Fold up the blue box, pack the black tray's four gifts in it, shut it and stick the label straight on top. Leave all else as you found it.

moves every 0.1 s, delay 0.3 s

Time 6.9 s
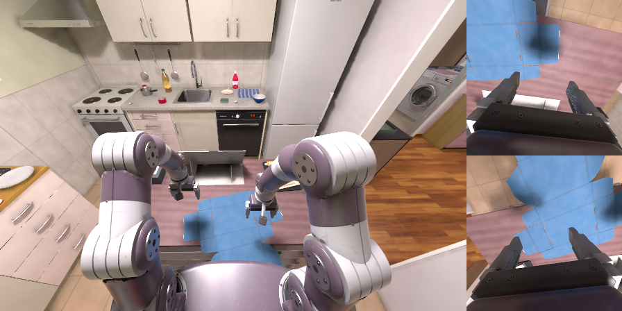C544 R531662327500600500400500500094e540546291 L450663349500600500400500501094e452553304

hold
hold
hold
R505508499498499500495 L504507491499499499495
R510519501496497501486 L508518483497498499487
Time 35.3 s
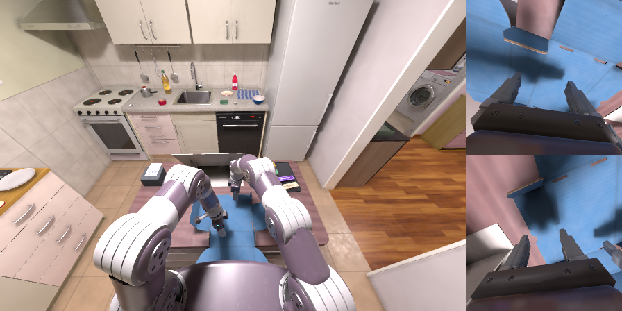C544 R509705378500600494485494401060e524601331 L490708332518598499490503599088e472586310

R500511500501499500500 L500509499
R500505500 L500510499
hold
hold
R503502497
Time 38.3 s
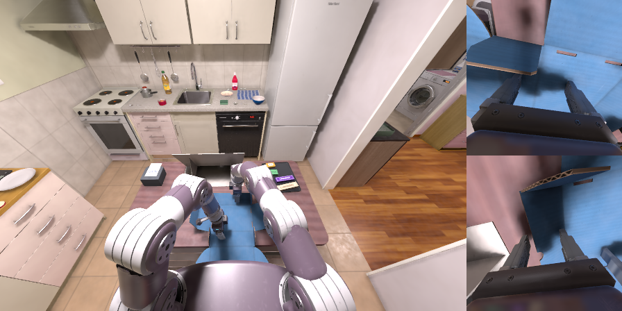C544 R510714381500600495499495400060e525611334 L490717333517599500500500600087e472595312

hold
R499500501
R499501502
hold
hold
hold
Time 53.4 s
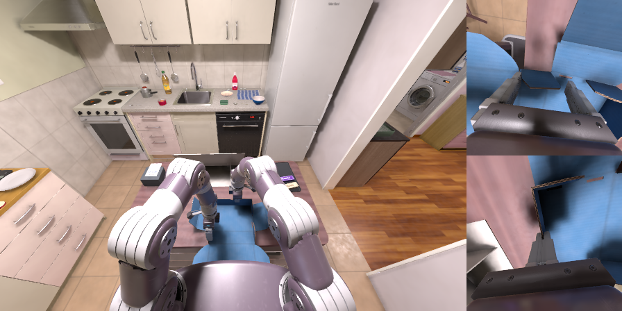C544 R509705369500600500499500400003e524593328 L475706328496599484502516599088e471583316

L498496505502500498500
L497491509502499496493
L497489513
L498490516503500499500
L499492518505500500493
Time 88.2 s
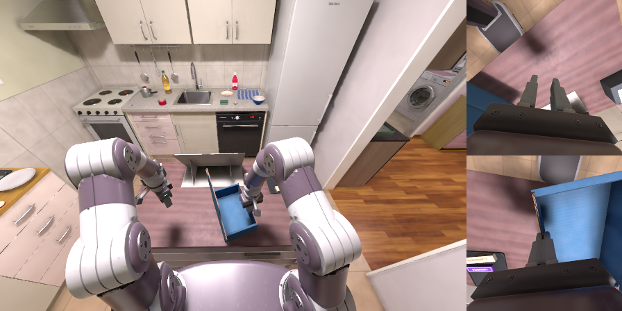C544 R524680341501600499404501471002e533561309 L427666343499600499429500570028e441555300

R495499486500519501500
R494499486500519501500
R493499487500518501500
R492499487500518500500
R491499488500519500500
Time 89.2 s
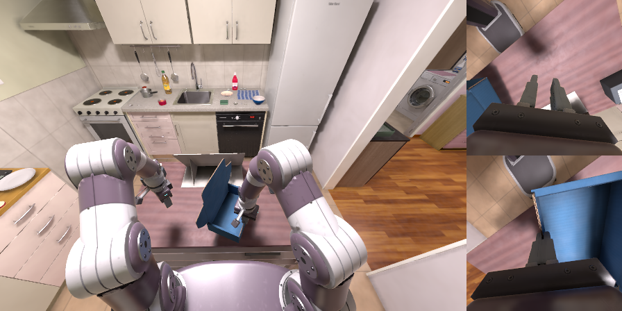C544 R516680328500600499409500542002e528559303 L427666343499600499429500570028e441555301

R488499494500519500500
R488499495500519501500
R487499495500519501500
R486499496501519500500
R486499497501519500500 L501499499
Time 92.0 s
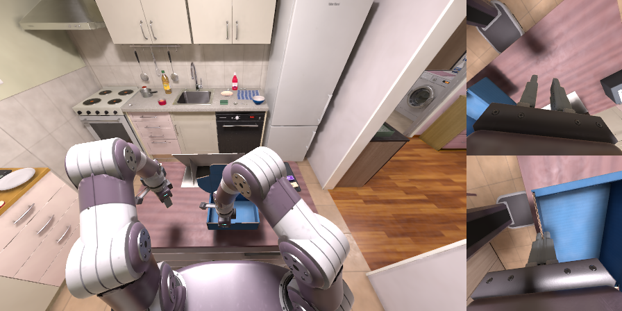C544 R494680324499600500500500600002e517561299 L428666343499600499429500570028e443555300

B496450501
B496444501
B495439501
B495435502
B495432502
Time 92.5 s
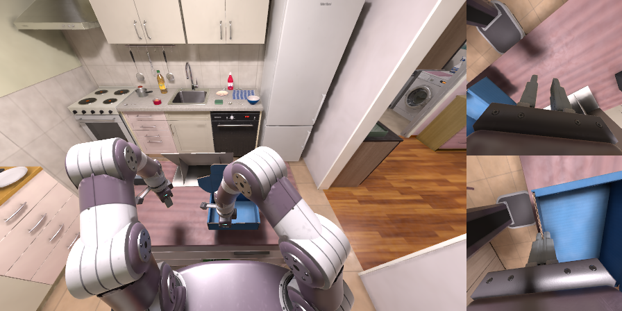C544 R495680324498600500500500600002e516561299 L428666343499600499429500570028e442555300

B494430501
B494430501
B494431502
B495433502
B495435501
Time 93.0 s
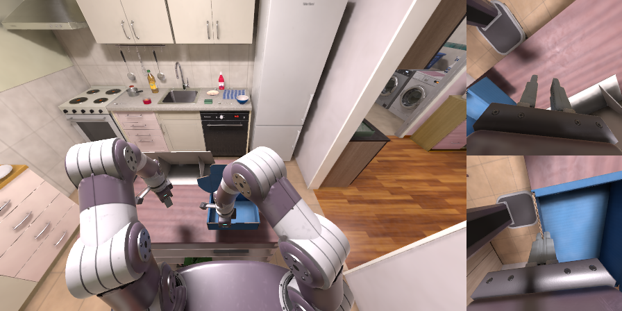C544 R494680324498600500500500600002e516561299 L427666343499600499429500570028e442555300

B495440501
B495445501
B496452501
R499499499500500499500 B497459501
B498467501
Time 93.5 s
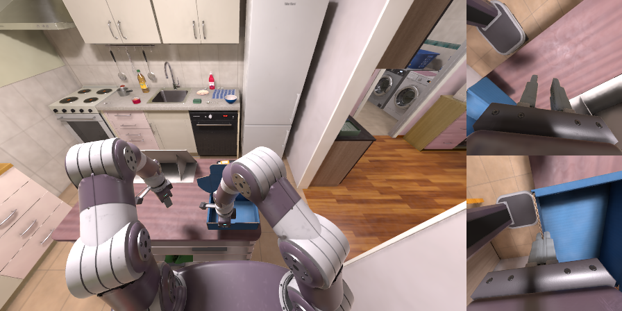C544 R494680324498600500500500600002e515561299 L427666343499600499429500570028e441555301

B498475501
B499484501
B499493501
B500497503
B501495508
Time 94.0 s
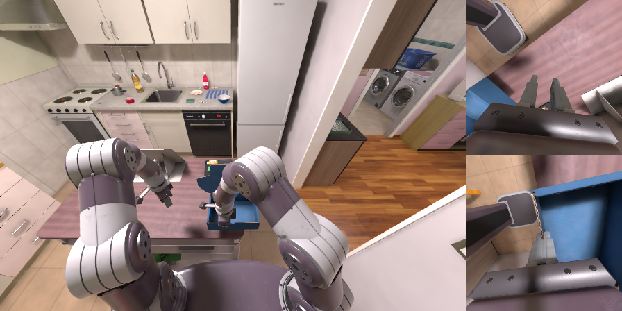C544 R493680325498600499500501600002e514561299 L427666343499600499429500570028e440555301

B502489515
B502484523
B503479530
B504475536
B505471542
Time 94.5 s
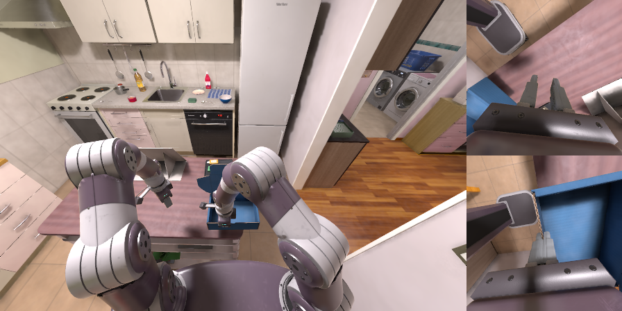C544 R495680325499600500500500600002e517561299 L428666343499600499429500570028e443555301

B506468548
B507464553
B508460559
B508457564
B509454568
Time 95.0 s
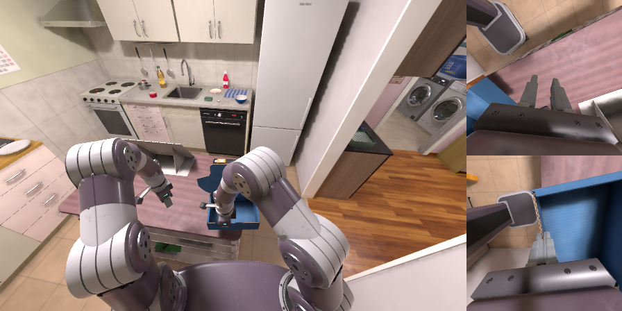C544 R494680325499600500500500600002e516561300 L427666343499600499429500570028e442555301

B510451572
B511448576
R501499500 B511447579
B512445581
B512444583
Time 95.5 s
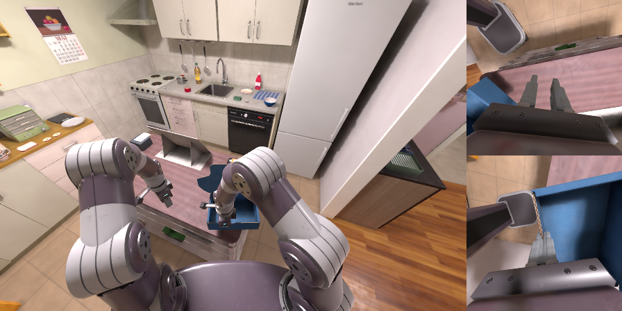C544 R494680325499600500500500600002e516561300 L427666343499600499429500570028e442555301

B512443584
B512443585
B513442586
B513442586
B512443584
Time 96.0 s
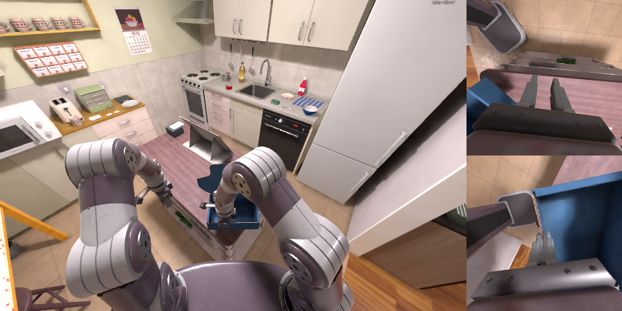C544 R494680325499600500500500600002e515561300 L427666343499600499429500570028e441555301

B512444583
B512445581
B511447578
B510450575
B510452572
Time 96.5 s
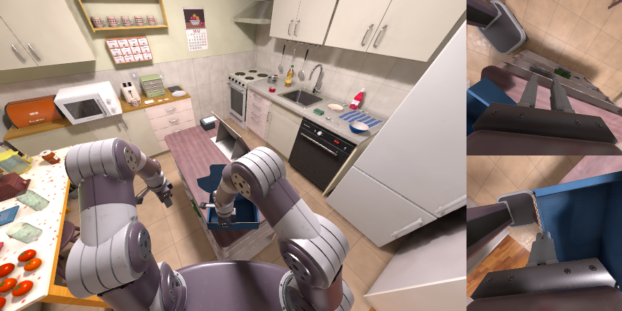C544 R494680325499600500500500600002e515561300 L427666343499600499429500570028e441555301

B509454568
B508457563
B507461558
B507464552
B506468547
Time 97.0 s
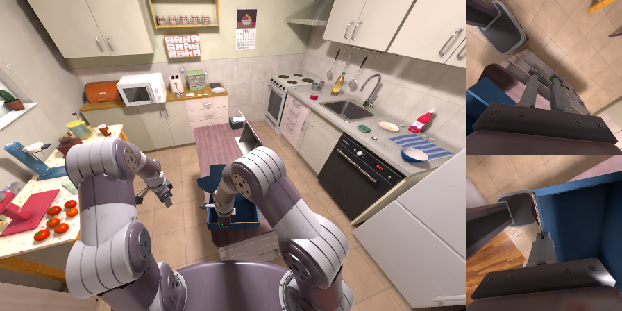C544 R494680325499600500500500600002e515561299 L427666343499600499429500570028e441555301

B505472541
B504477535
B503481528
B502485521
B501490515
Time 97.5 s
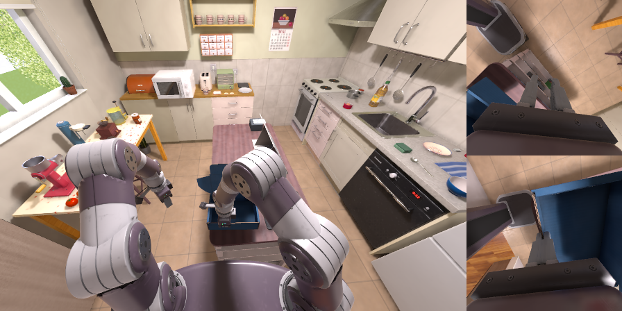C544 R494680325499600499500501600002e515561299 L427666343499600499429500570028e441555301

B501495508
hold
hold
hold
hold
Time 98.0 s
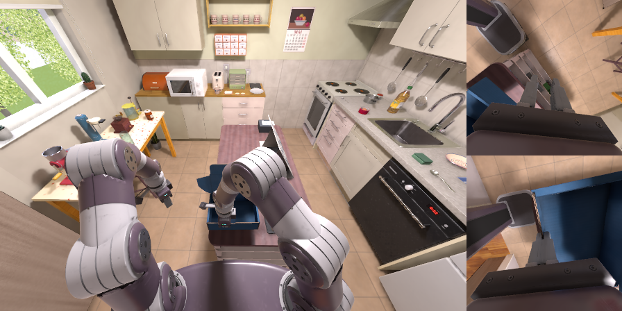C544 R494680324499600500500500600002e515561299 L427666343499600499429500570028e441555301

hold
hold
hold
Re502501498 Le501502498
R501498499e504503496 L501498499e502504495
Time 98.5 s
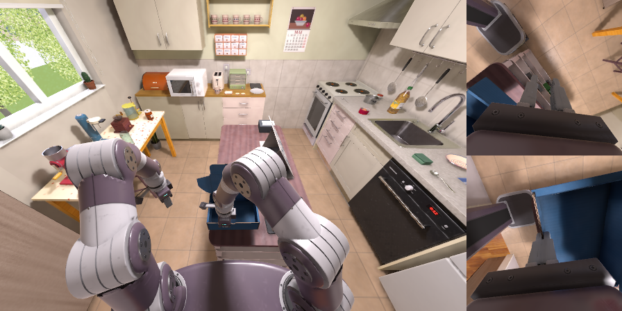C544 R494680324499600499500501600002e515561299 L427666343499600499429500570028e441555301

Re505504494 Le502506493
Re506505493 Le503507492
Re507506492 Le503509492
Re507507492 Le503510491
Re507507492 Le503510491
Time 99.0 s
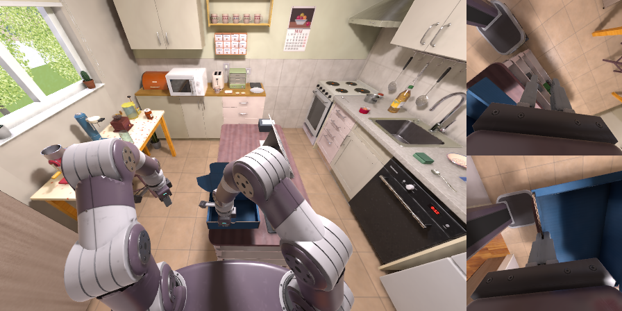C544 R494677324499600500500500600002e517559297 L427663343499600499429500570028e442553299

Re507508492 Le503510492
Re507508492 Le502510492
R500499499e506508493 Le502511493
Re506508493 Le502510493
Re506508493 Le502510494
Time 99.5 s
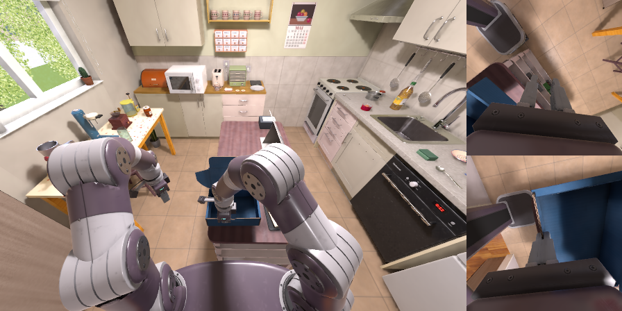C544 R494668324499600500500500600002e520554293 L427654343499600499429500570028e444550294

R501500499e506508494 Le502511493
Re506509494 Le502511494
Re506509493 L501500499e502510494
Re506509494 Le502511494
R501500499e505509494 Le502511494
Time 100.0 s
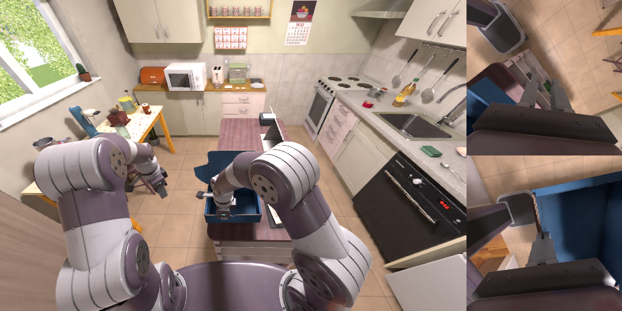C544 R494660325499600500500500600002e523550289 L427646343499600499429500570028e445547290

Re504507496 Le502507496
hold
hold
hold
hold
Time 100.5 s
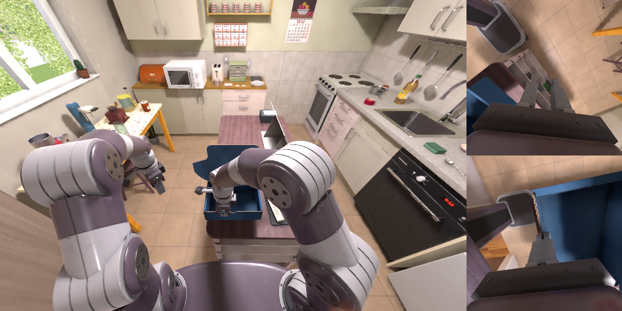C544 R494653325499600500500500600002e526547286 L427638343499600499429500570028e446545287

hold
R502505509 L502500502504501502503
R504512520 L503500506508502504500
R506520531 L504500511511503507500
R507525538 L505499515514503508500
R507527542 L507499517516504508500
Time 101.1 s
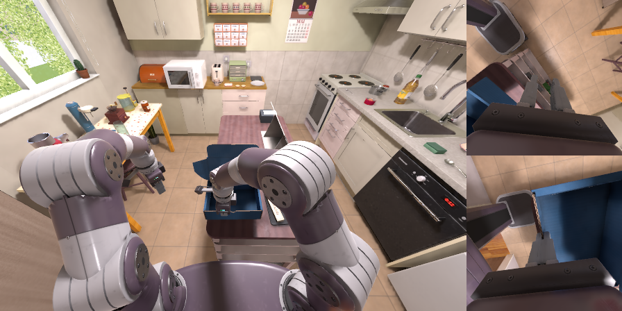C544 R494654326499600499500501600002e526548288 L427639344498600501429498571031e446545287

R507527541 L507499517516504509500
R506531531 L507498516516504509500
R504532519502501500500 L507498516516504508503
R502523508 L508498516516505507500
R501512502501500500528 L509497517516505506500e504506496
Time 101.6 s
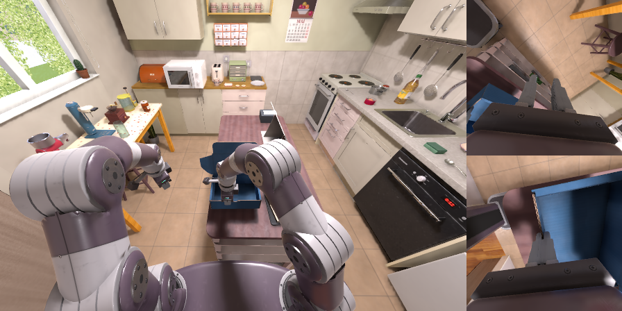C544 R497667346499600498500502600002e522560304 L430639352485595527436470571031e450544281

R500504499 L511497517515505501500e502505499
R500500499 L513499517514506494500
R501491499 L512500516512506490500
R501482499 L511499515511506487500
R501472499 L511499514509506486500
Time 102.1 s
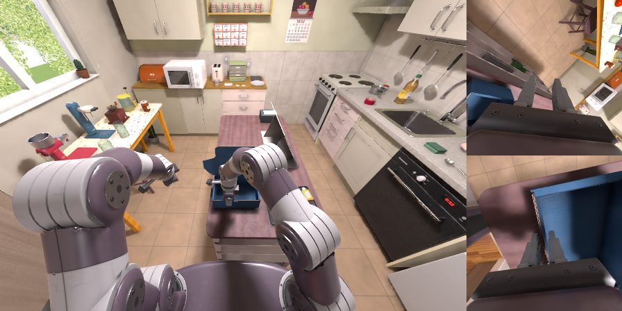C544 R498677351499600500501500600030e520567311 L434638362479582554446444563034e453545278

R503468500500499500500 L510499514506506486500
R515477504500493500503 L511499514500507486500
R528491508500486500505 L513500513495508487503
R535498511500482500500 L514502512492509487500
R536498511500482500500 L513502510491510487500
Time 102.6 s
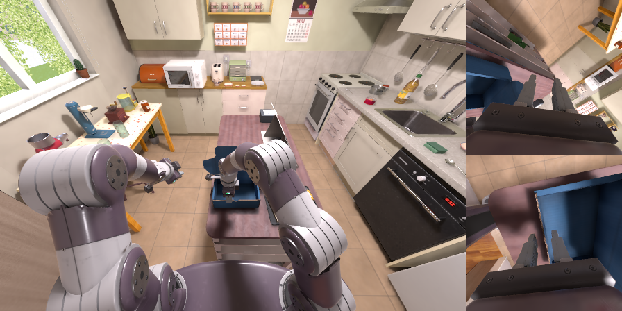C544 R499667351499600500500500600030e523561307 L440638370504573568440447560034e449544285

R535497510500482500500 L512501509491511488500
R535497510500482500505 L511501509492511489500
R535497511500482499500 L511500509492511489500
R535498511501482499500 L512500510492512489500
R535498511501482499500 L512500510493513490500
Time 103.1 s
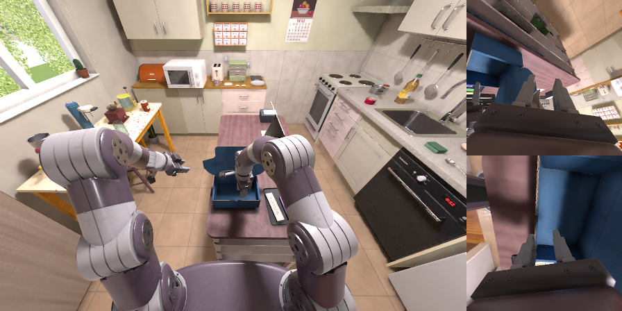C544 R515664356498600499470500595035e532559308 L447639377533577554442471576037e443546297

R535498510500482500504 L512500510494514490500
R535498509500482500500 L511499510495515491500
R536499508500482499500 L511500509496516492503
R536500506501482499500 L511499509498516493500
R536501505501482499500 L510499509499516494500
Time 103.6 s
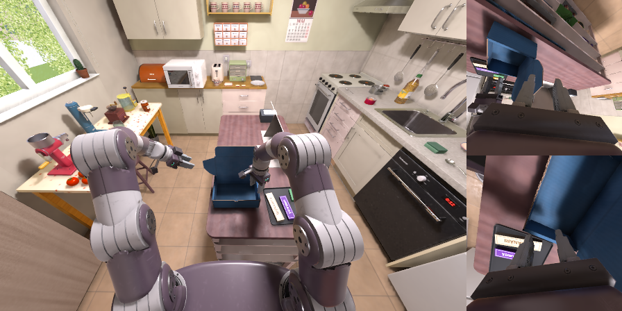C544 R534663362499600499440500580044e542559311 L453639382558575532458493591037e437556309

R536501504500482499500 L509499507500514496500
R537501503500482500500 L507500505501512498500
R537501502501482500500 L504500503
R537501503501481499500 L502499500501502499500
R536501503500481499500
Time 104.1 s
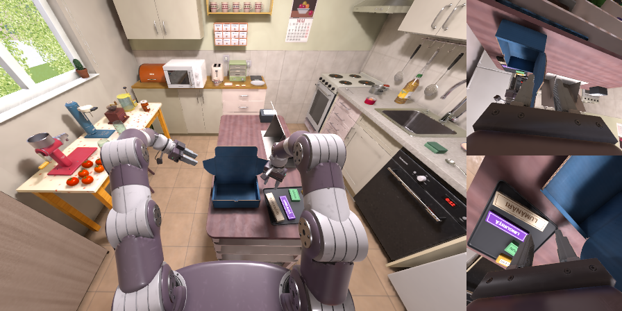C544 R553663366499600499417500556044e551561313 L458640387572569509486501599040e435571321

R536502503500482499500
R536502503501482499500
R535502502501483500500
R530501502500485500500
R523501502500488499500
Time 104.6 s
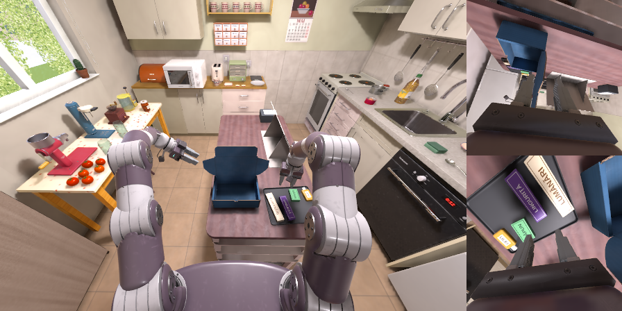C544 R573664368499600499403500524044e562563315 L459640388573568505492500600040e434574324

R512504500
R504506499
R500504499
hold
hold
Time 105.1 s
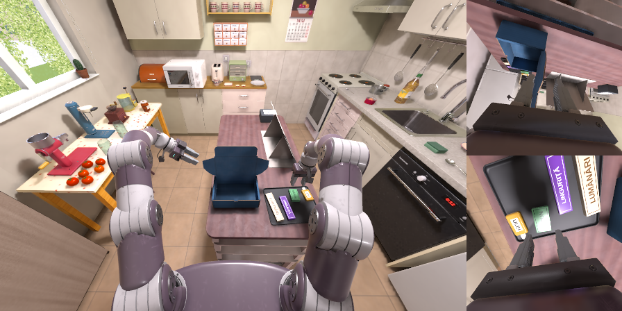C544 R587666369500600499400500501044e569567316 L459640388573568506492500600040e434574323

hold
hold
R499499499
hold
R499499499
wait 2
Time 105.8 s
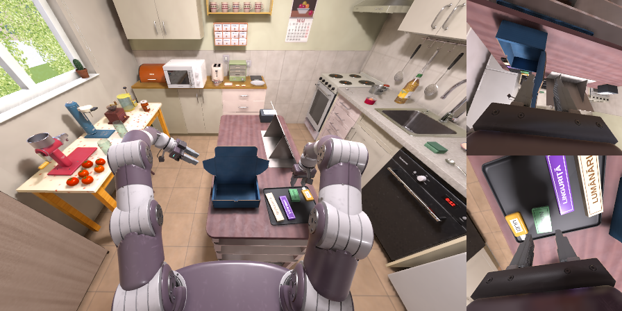C544 R587667369500600499400500501044e569568316 L459640388573568506492500600040e434574323

hold
R508498499501498500500
R518497499501496500500
R528496499501495500500
R534496499501494499500
R531496499501494499500
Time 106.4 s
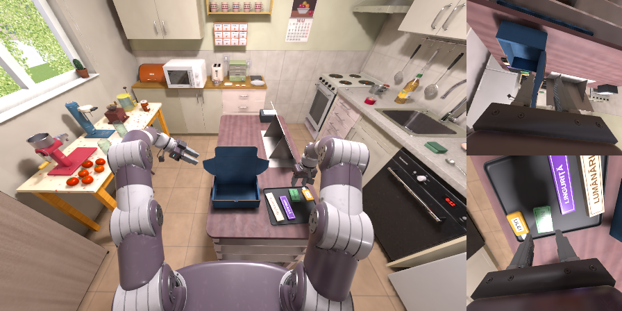C544 R589667369500600500400500499044e570568316 L459640388573568506492500600040e434574323

R524497499501495499500
R513501499
R504505499
hold
R499501499500500500500
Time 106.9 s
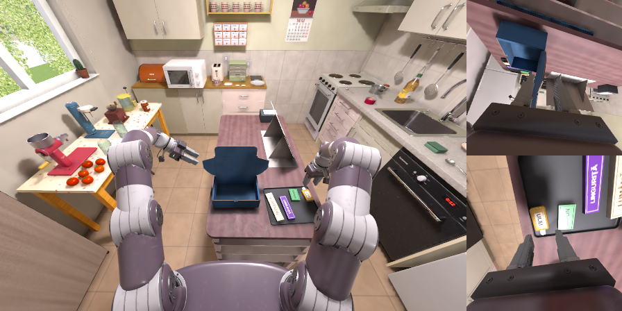C544 R604666369501600502401501489044e577570315 L459640388573568506492500600040e434574323

hold
hold
R492497499500502500500
R483496499499504500500
R473495499499506500500
R468495499499508501500
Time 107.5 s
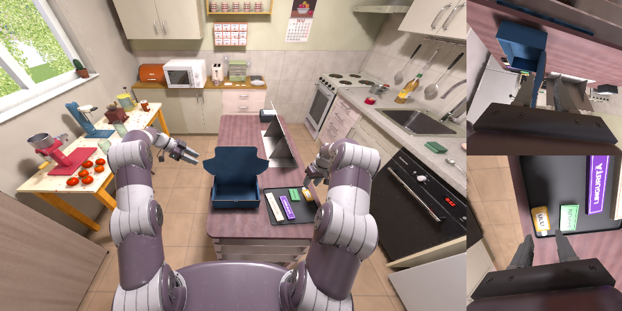C544 R604668369501600501401501489044e578571316 L459640388573568506492500600040e434574323

R471495499499507501500
R478497499500505501500
R487502498 L500499499
R496505499500501500500
R500504499
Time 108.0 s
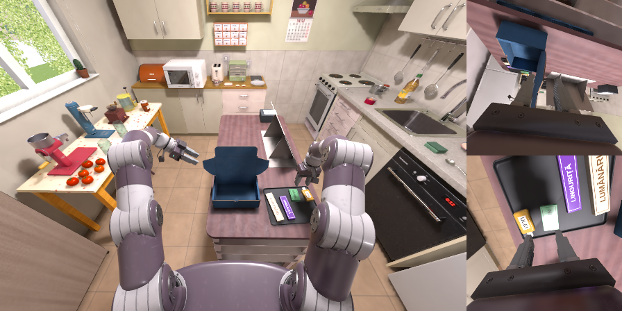C544 R591666369500600500400500500044e571567316 L459640388573568506492500600040e434574323

hold
hold
hold
R508498499500498500500
R517497499500496500500
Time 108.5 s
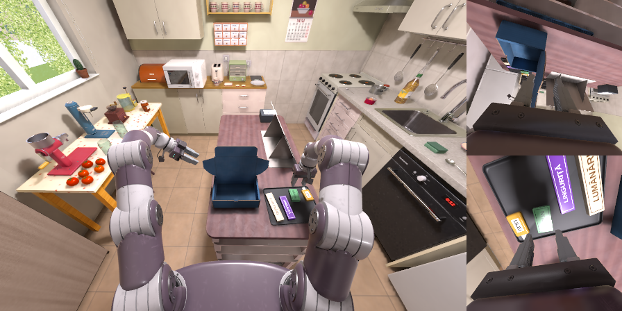C544 R588667369500600500400500503044e569568316 L459640388573568506492500600040e434574323

R527496499501494500500
R532496499501493500500
R529496499501493499500
R522497499501494499500
R512501499
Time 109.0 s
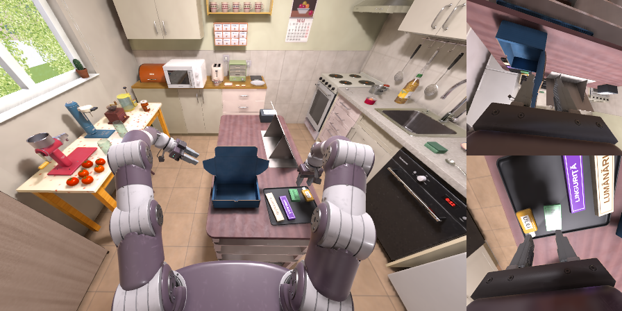C544 R596666369500600500400500496044e573569316 L459640388573568506492500600040e434574323

R504505499
R500504499
hold
hold
R492498499500502500500
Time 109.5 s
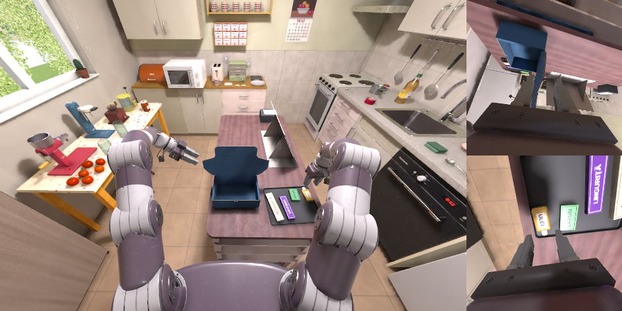C544 R604667369500600501401501489044e578571316 L459640388573568506492500600040e434574323

R483497499500504500500
R473496499499506500500
R469495498499508501500
R471496498499507501500
R477497499500505501500
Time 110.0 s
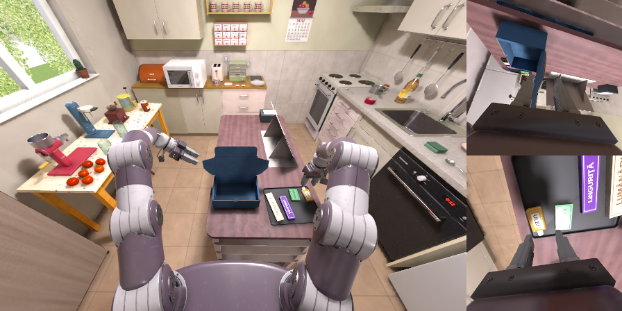C544 R599667369501600501400501493044e576570316 L459640388573568506492500600040e434574323

R487502499500503501500
R496505499
R500504499
R501501499
hold
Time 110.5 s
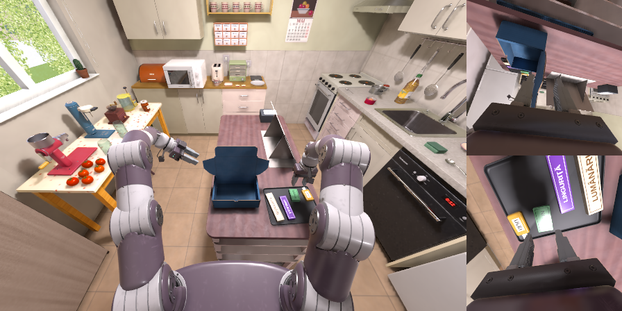C544 R588666369500600500400500503044e569567316 L459640388573568506492500600040e434574324

hold
R508498499500498500500
R517497499500496499500
R526496499501494499500
R531496499501492499500
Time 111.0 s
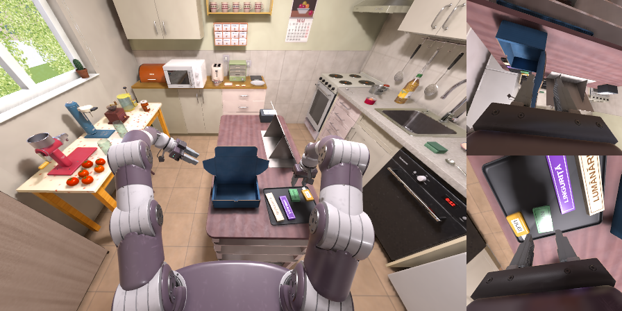C544 R588667369500600500400500502044e570568316 L459640388573568506492500600040e434574323

R529495499501493500500
R522497498501495500500
R512501499501497499500
R504505499
R500504499
